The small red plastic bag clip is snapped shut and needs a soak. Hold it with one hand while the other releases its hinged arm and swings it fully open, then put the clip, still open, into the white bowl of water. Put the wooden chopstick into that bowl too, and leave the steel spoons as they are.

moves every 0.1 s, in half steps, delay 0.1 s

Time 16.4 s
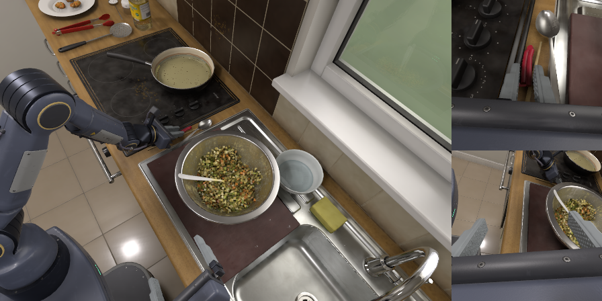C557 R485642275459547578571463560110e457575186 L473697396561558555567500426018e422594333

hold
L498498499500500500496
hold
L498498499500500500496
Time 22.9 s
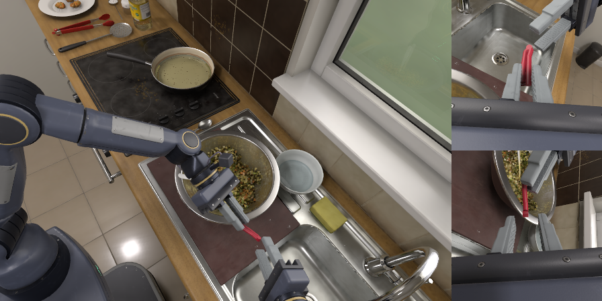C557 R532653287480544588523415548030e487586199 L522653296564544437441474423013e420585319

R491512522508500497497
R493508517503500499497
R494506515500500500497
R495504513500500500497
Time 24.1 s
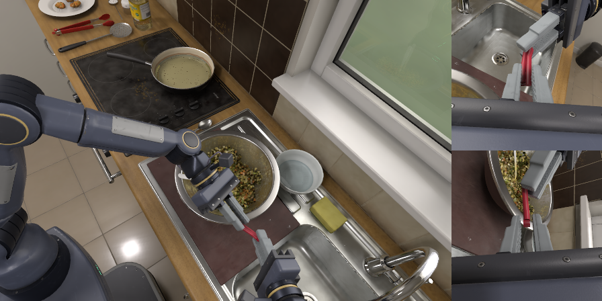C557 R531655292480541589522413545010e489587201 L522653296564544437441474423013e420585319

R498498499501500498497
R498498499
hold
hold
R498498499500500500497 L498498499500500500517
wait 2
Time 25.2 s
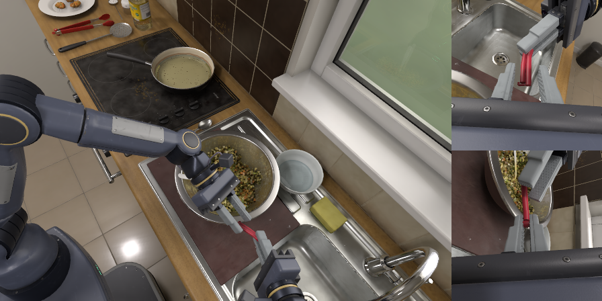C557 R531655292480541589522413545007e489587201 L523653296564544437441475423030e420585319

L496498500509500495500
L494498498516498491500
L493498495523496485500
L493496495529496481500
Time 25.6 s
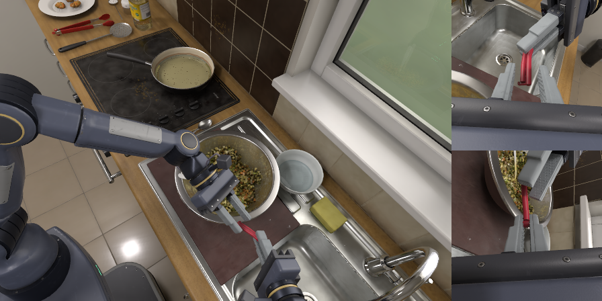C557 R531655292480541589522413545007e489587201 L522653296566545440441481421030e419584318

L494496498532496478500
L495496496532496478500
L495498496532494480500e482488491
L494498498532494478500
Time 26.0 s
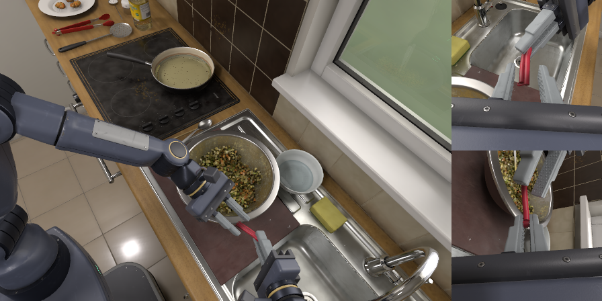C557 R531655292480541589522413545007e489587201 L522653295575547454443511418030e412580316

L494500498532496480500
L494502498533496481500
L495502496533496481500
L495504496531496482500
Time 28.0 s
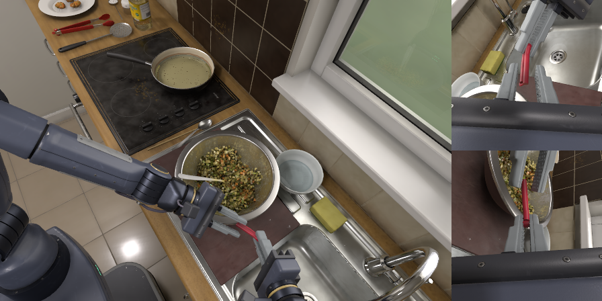C557 R531655291480541589522413545007e490587201 L521653294587543474454549426018e410578312

L497498501500500500496
hold
L496500500500500500496
hold
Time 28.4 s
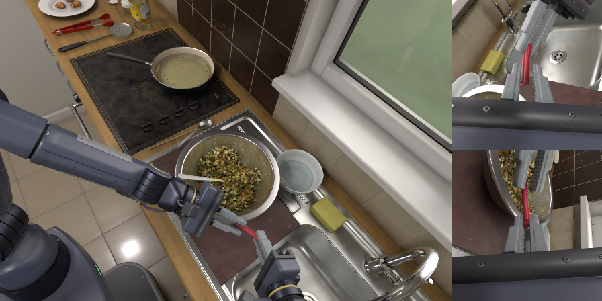C557 R531655291480541589522413545007e490587201 L521653294587543474454549426010e410578313

L498498499500500500497
L498498499
R496498500 L498498499500500500497
hold
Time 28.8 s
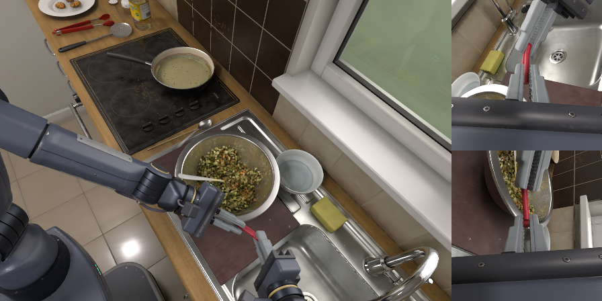C557 R531655291480541589522413545007e489587201 L521653294586543474453549426007e410578313

hold
hold
hold
L498498499500496500500
L497496497503492503500
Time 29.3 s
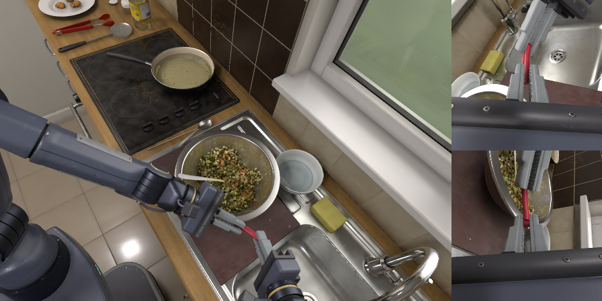C557 R531655292480541589522413545007e489587201 L521653294587543475454549426006e410578312

L496494494505486509500
L495494491506482511500
L496492490506478513500
L496492488507478514500
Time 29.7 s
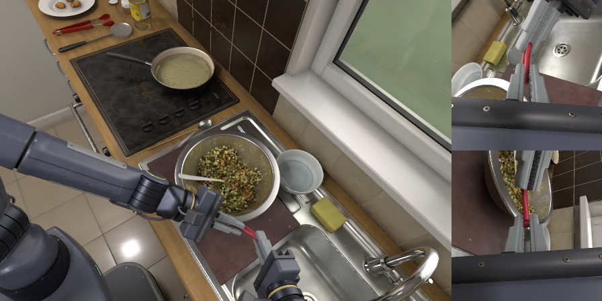C557 R531655291480541589522413545007e489587201 L521653293585551487460548422006e408575303

L496490488507478514500
L496490490506480511500
L497492490505484509500
L499492493504488506500
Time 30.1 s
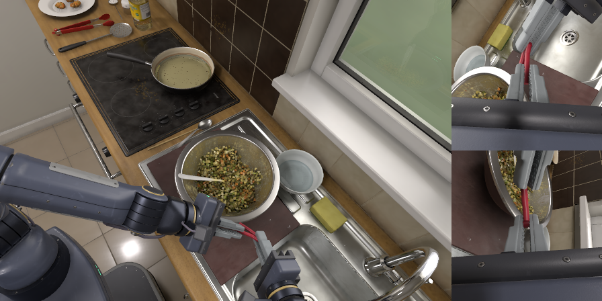C557 R531655291480541589522413544007e489587201 L520651291581559503467549419006e407574291

L498494495503492503500
L497494497501496503500
L497494497500498500500
hold
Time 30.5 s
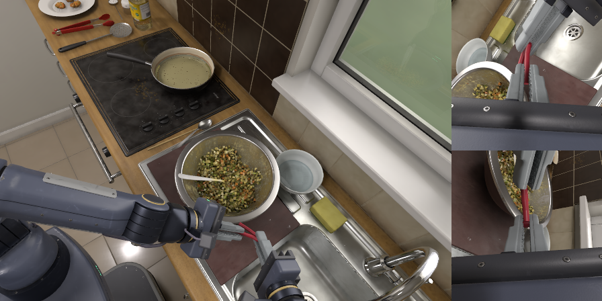C557 R531655291480541589522413544007e489587201 L520651291579561507470549419006e407574287

L499496497
hold
L498496499499502497512
hold
hold
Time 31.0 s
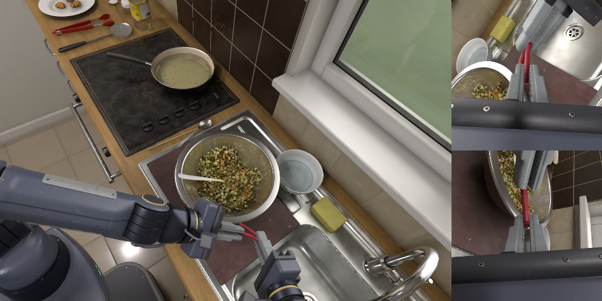C557 R531655291480541589522413544007e489587201 L520651291579561507470549418006e407574287

L499496497500500500500
hold
hold
hold
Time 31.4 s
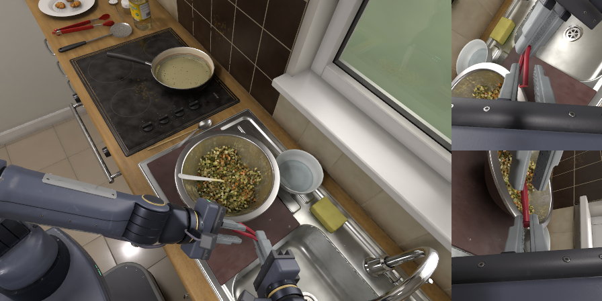C557 R531655292480541589522413545007e490587201 L520651290579561507470549419018e407574287

hold
L496496500
L489490500
L481482499
L469474503498498499500
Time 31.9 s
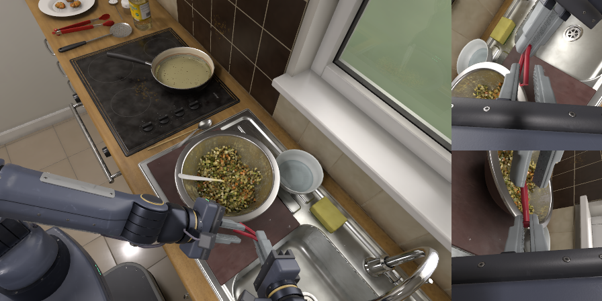C557 R531655291480541589522413545007e489587201 L519649290579561507470549418018e404573288

L458470513496498499522
L448472529494496498500
R500498504498502499500 L441478545494494498500
R516498515496506500500 L437486561493492497500
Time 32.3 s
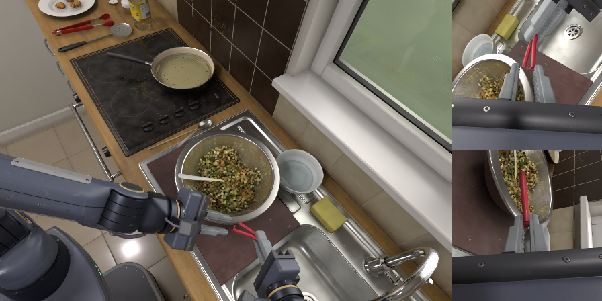C557 R531655292481541589522413545007e489587201 L509644296580560507473547416019e393571294

R534500529495512502500 L431490576493490497500
R554504547490522504500 L428496583491490496500
R571506560487528506500 L428496583491490496500
R576508564485530505500 L428496583491488496500
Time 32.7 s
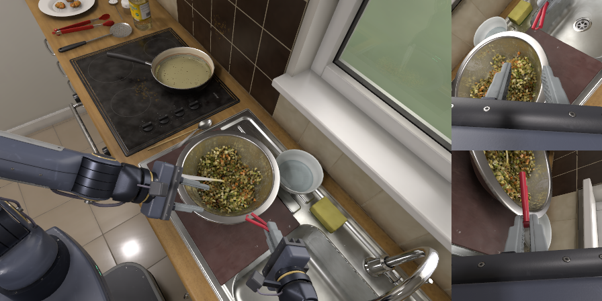C557 R542656300491547588531417547007e493590208 L495643312581558509480542412040e378571306

R579514566485532505500 L427496585490488498500
R576518569485534505500 L426496584488490497500
R572522567487532506500 L429494581491490496500
R570524567487532506500 L427494581491490496500e421530531
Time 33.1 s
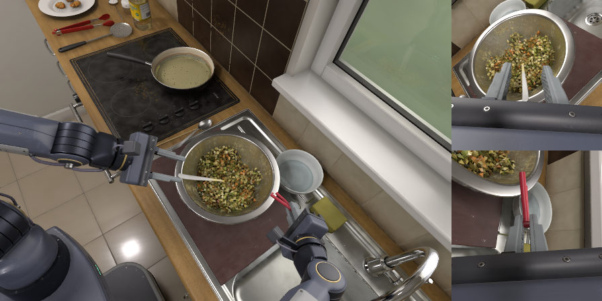C557 R558660315508556582545424547007e497595222 L480642331581557511488535407040e361576315

R568530566484534507500 L427494581491490496500e419542541
R565534569484534507500 L427496581490490498500e415556552
R563538568485532505500 L426496583490488498500e411570555
R562542566485532505500 L427494581491488496500e413580556
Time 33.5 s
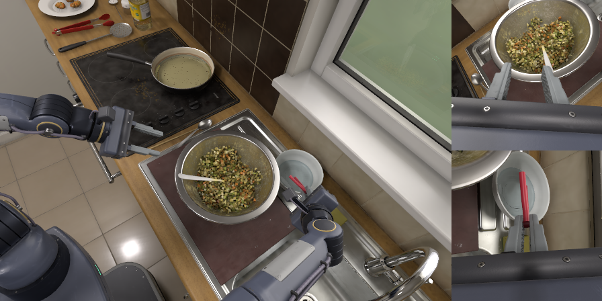C557 R573667328522565572559432543007e498605243 L465641348582556513495529404040e343588326

R558544566485532505500 L426494583491488496500e420580544
R545538555490526503500 L429494581491490496500e434572525
R532530539493520501500 L427494581490490498500e440576521
R517514517 L426492578490490498500e445580524
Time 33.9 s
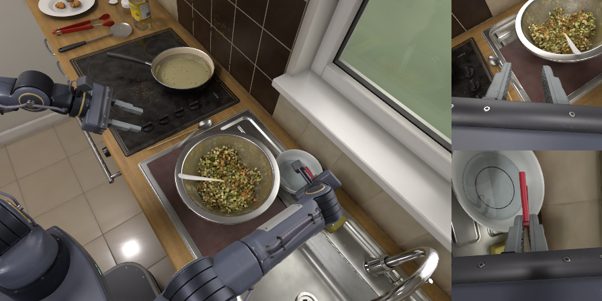C557 R583675340533572561568437537007e499625259 L450640366582555515503521402040e327605333

R504504506498504499500 L426494578491488496500
L425494580491488496500
L428492579491488496500
L427492581491490496500
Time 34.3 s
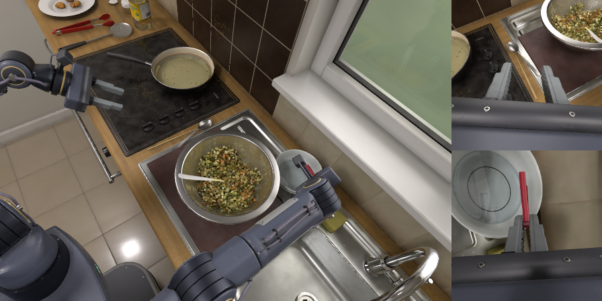C557 R583676341534573560569438537007e500627260 L435639383583554518512514402040e318619335

L428492577490490498500
L427492576490490498500
L427490574493488497500e493542517
L427492576491488496500
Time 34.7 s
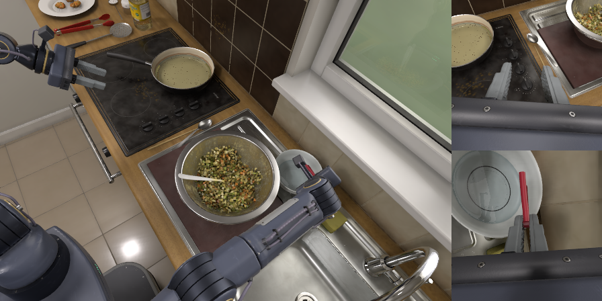C557 R583676341534572560569437537007e500627260 L419638400582553520519507402040e315628337

L427492576491490496500
L442494559493492497500
L458496541496494499500
L477496521498496499500
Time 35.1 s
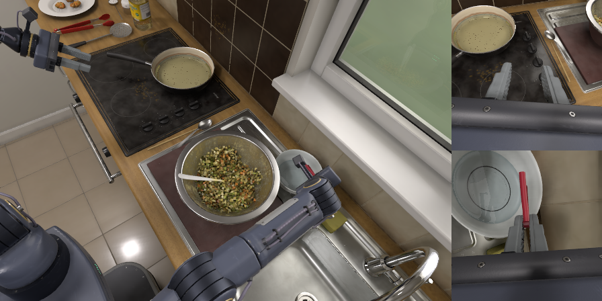C557 R583676341534572560569437537007e500627260 L407637414582553521525500403040e316632340

hold
hold
hold
hold
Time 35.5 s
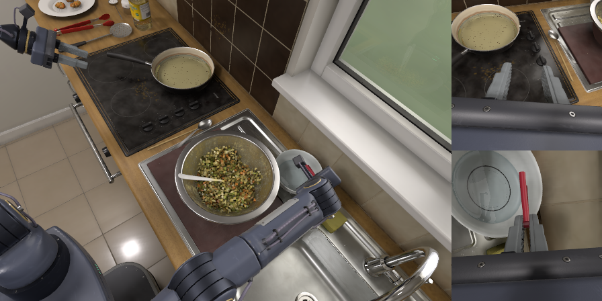C557 R583676341534572560569437537007e500627260 L406637415582553522526500403040e316633341

hold
R499498493 L502496494
L503496493
hold
hold
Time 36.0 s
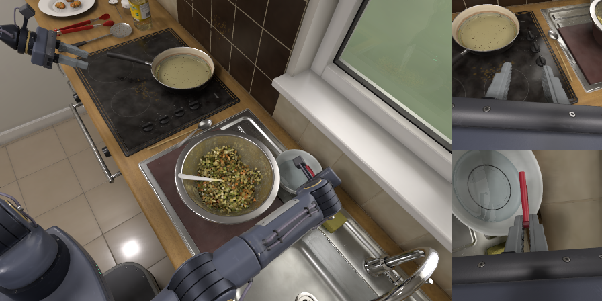C557 R583676341534572560569437537007e500626260 L406637414582553522526500403040e316632340

hold
R497506501
R496514505
R491524512
R490530515
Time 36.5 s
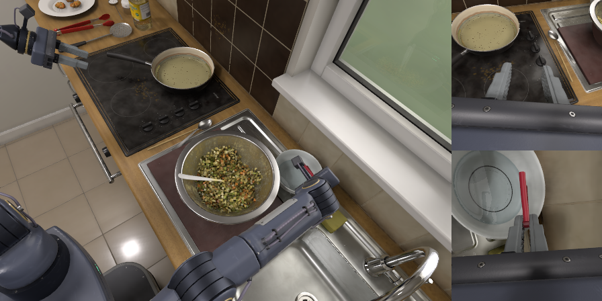C557 R582679342534573560569437537007e499628261 L406637414582553522526500403040e316632340

R488536519
R491534518
R488536519
R489534517
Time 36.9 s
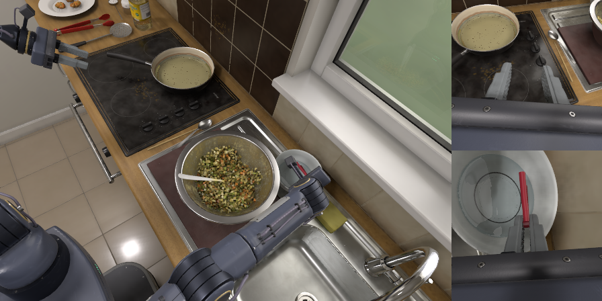C557 R580687347534573560569438537007e499634264 L406637414582553522526500403040e316632340

R490526513
R492518510500500500512
R497508503
R498502499
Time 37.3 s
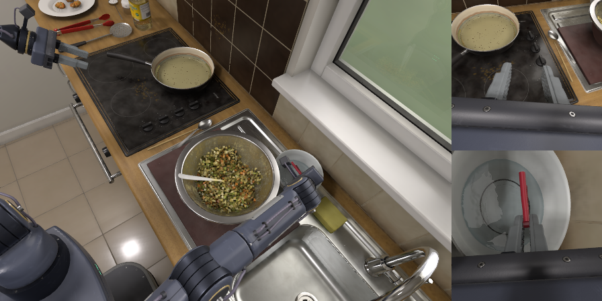C557 R579691350534573560569438537016e499637265 L406637414582553522526500403040e316632340

hold
hold
hold
hold
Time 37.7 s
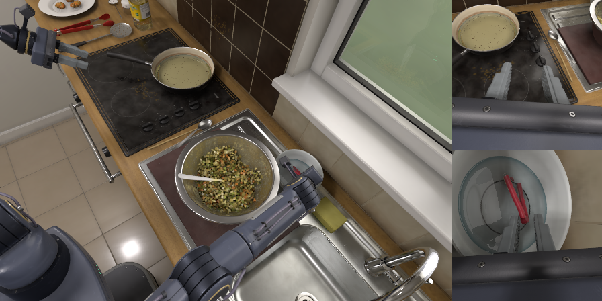C557 R579691350534573560569438537019e499637265 L406637414582553522526500403040e316632340

hold
hold
hold
hold
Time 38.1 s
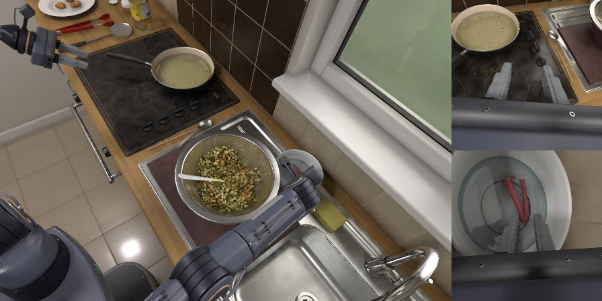C557 R579691350534573560569438537019e499637265 L406637414582553522526500403040e316632340

hold
hold
hold
hold
